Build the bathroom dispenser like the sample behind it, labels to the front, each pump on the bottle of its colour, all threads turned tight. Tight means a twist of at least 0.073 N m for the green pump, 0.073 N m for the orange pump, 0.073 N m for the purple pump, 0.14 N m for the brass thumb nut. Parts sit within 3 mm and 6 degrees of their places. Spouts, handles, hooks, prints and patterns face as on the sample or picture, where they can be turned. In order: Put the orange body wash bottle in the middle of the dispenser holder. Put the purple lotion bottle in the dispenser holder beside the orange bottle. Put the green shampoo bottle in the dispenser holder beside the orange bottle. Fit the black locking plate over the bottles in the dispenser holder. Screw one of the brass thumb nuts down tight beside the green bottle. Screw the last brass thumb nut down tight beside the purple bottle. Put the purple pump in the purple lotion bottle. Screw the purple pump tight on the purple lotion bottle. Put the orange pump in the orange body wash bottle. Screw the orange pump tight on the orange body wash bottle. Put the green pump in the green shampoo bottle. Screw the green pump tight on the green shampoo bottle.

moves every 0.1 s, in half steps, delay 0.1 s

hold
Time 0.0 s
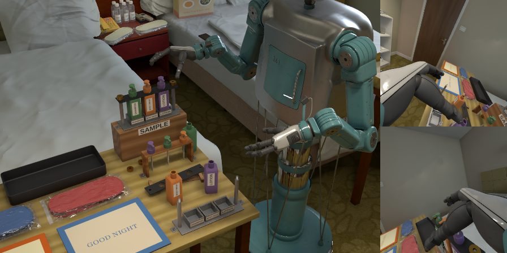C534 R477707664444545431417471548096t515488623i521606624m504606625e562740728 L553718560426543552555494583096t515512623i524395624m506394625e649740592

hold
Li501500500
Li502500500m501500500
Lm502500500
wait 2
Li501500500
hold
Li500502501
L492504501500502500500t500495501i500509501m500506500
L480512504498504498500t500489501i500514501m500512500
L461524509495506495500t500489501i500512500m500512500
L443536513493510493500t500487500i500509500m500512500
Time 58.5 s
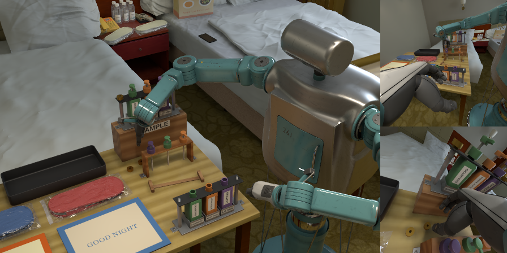C534 R451769632486599501507500600040t515519625i524574626m506574625e497711663 L561738513525580555591501458058t515490624i524417625m507417625e640709468

R497568508498534484500 L530496468511490495500
R497562508496532486500 L516498482506494497500
R499556508497530488500
R499542506497522492500
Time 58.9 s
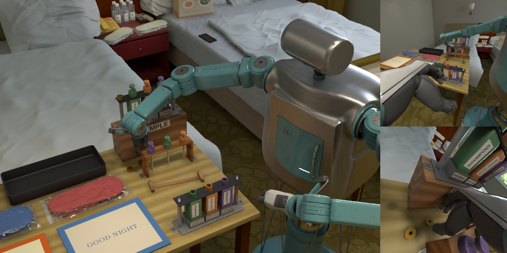C534 R451782634497600501530500595040t515519625i524574626m506574625e496718655 L565737509523577560593501462058t515490624i524417625m507417625e646709469

R498530504497514494500 L500500500
R498514502500508496500
R500504500
hold
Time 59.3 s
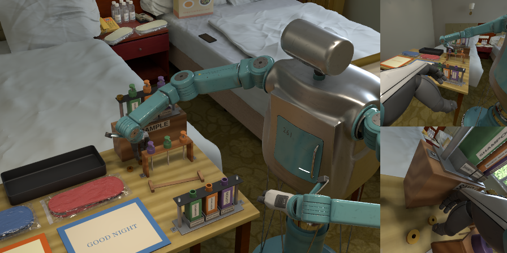C534 R451786634500600500537499593040t515519625i524574626m506574625e496720652 L565737509523577560593501462058t515490624i524417625m507417625e646709469

R500500500
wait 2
R498512502
R498524502498500500500
R498532502
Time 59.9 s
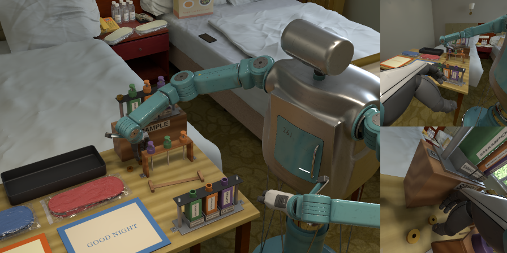C534 R450788634500600500537500593040t515519625i524574626m506574625e496721651 L565737509523577560593501462058t515490624i524417625m507417625e646709469

R498534500
R498530500500500502500
R500522500
R500512500
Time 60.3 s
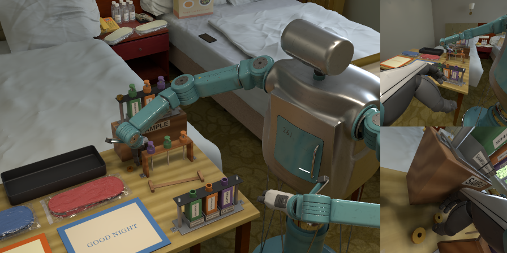C534 R450794634500600500537500593040t515519625i524574626m506574625e496723649 L565737509523577560593501462058t515490624i524417625m507417625e646709469

R500504500
hold
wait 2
Rt500507500i500494500m500495501
Rt500512500i500488500m500490501
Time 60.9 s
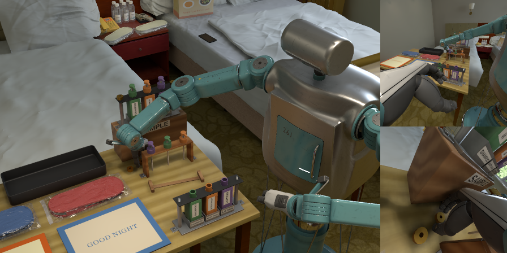C534 R450795634500600500537500593038t515520625i524573626m506573625e496724649 L565737509523577560593501462058t515490624i524417625m507417625e646709469

Rm500489500
Rt500506499i499497499m500497499
Rt501513496i499494498m500495497
Rt502520493i499491497m500492496
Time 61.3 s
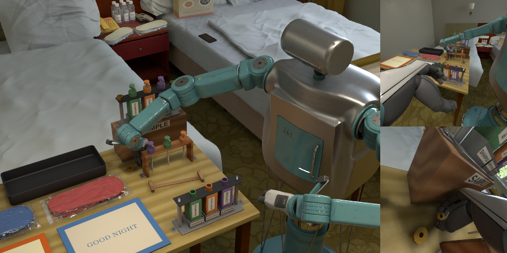C534 R450795634500600500537500593021t515529625i524565625m506566625e496724649 L565737509523577560593501462058t515490624i524417625m507417625e646709469

Rt502519494i499489497m500490497
hold
hold
Rt502518494
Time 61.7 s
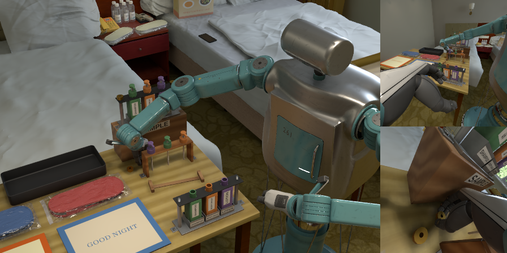C534 R450795634499600500537500593017t515532624i524563625m506565625e496724649 L565737509523577560593501462058t515490624i524417625m507417625e646709469

hold
R500496500
R500484500
R500466500500498500500t502517494i498492497m499492496
R502446498500488500500
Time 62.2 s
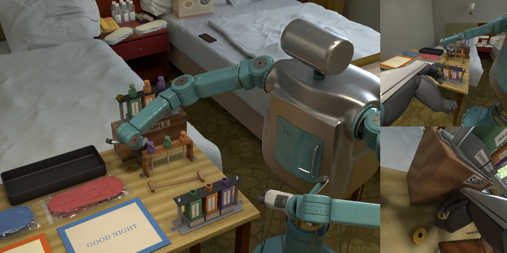C534 R450793634499600500537500593017t515532624i524563625m506565625e496723650 L565737509523577560593501462058t515490624i524417625m507417625e646709469

R503428494500476500500e496460535
R505416491500468500500t502516495i499492498m500492497
R505410491500464498500t502518494i499491497m500491497
R505406491500462498500e500452536
